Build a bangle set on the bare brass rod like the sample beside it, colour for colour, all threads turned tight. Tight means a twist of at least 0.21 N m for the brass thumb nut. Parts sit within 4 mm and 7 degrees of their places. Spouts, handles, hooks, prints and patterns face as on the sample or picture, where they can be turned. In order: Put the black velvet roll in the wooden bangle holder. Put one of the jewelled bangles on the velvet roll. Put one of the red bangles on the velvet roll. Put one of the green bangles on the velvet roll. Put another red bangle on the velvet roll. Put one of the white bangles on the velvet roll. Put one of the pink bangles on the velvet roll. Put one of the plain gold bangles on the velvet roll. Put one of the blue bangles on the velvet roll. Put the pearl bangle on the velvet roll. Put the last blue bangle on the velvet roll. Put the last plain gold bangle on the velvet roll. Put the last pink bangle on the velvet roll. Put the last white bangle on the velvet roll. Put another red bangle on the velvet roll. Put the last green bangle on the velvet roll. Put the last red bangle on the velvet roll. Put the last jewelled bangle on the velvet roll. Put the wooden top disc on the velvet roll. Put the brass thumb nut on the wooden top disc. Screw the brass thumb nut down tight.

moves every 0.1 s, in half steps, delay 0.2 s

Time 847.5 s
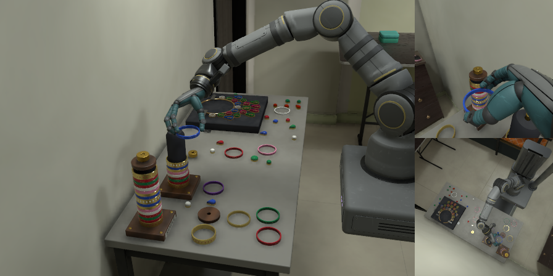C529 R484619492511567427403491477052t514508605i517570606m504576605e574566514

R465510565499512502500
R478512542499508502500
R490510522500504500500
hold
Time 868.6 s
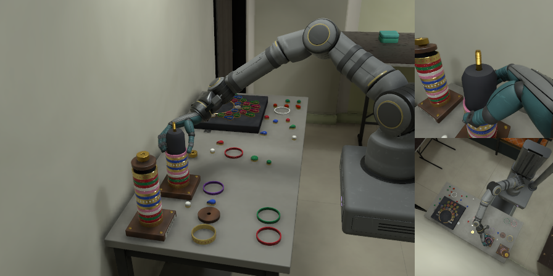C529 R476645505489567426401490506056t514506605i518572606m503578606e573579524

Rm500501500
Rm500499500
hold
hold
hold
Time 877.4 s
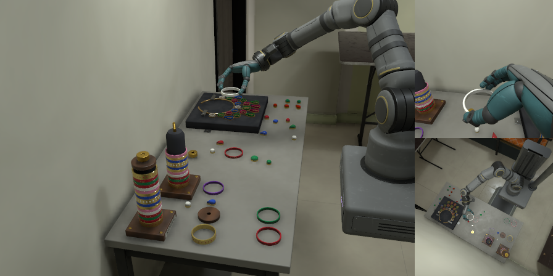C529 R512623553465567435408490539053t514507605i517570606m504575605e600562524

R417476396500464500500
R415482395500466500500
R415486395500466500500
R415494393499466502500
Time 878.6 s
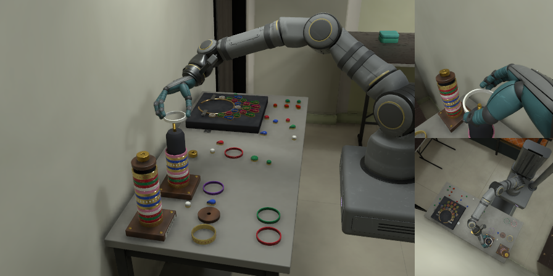C529 R476620505504567426401490486053t514507605i517570606m504575605e570575519

hold
hold
Rt499504500i500499500
hold
R501498502
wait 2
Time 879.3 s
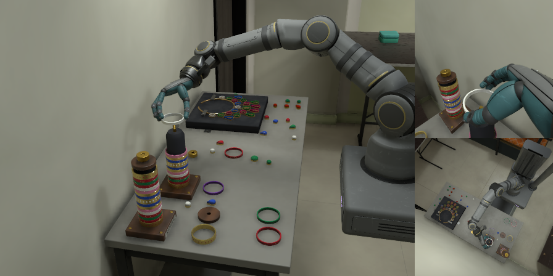C529 R475620505504567426402490485052t514507605i517570606m504575605e570575519

hold
R501514498
R502532499
R502554499
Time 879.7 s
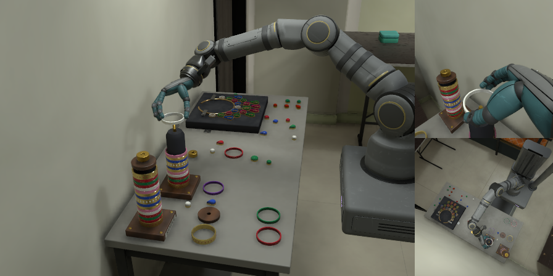C529 R476620505504567426402490485052t514507605i517570606m504575606e570575519

R502568501
R500574500
R499572502
R500562500
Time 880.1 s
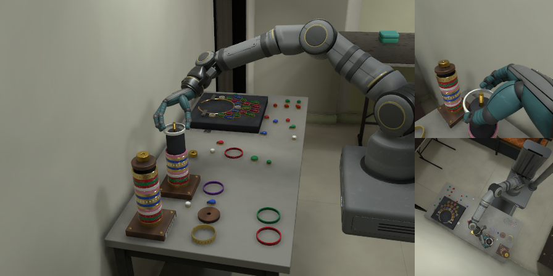C529 R476631505504567426402490486052t514507605i517570606m504575606e569579521

R500552500
R500536500
R500524500t500503500
R500514500t500501500m500499500
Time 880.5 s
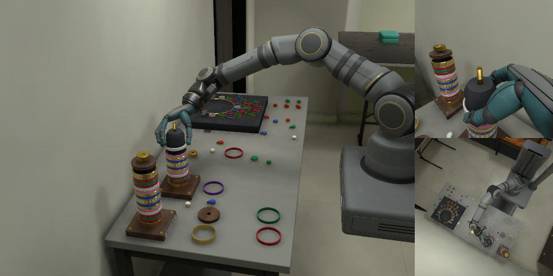C529 R476641505504567426402490485052t514507605i517570606m504575606e568584522

R500508500t500499500i500501500m500501500
Rt500499500i500502500m500502500
Rt500498500i500503500m500502500
Rt500497500i500503500m500503500
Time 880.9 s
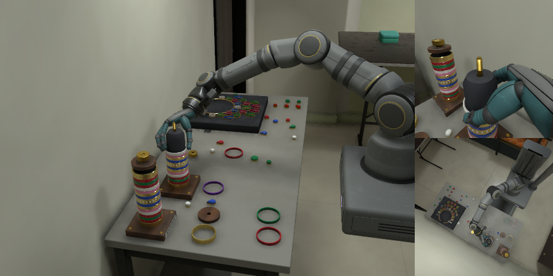C529 R476643505504567426402490485054t514506605i517570606m504576606e567585522

Rt500495500i500506500m500504500
Rt499495500i500507500m500502500
R501500504
R499500518500502500500t499497500
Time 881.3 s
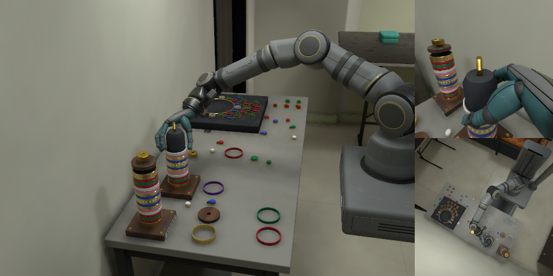C529 R476643505504567426402490485063t514502605i517576606m504580606e567585522

R500502537500504500500
R509510571500508500500
R523520598500510500500
R541532613499514502500
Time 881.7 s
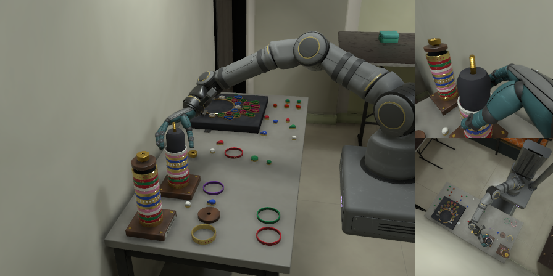C529 R476643510503567426401490487067t513499605i517579606m504580606e567587524

R558540612499514502500
R575546604500514500500
R586548594500514500500
R592550588500514500500
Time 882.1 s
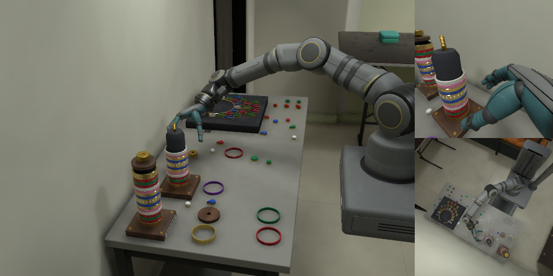C529 R484650530496567426401490496068t513499605i517579606m504580606e573592530

R597550583500514500500
R600550580500514500500
R601548576501514498500
R593544567500514500500
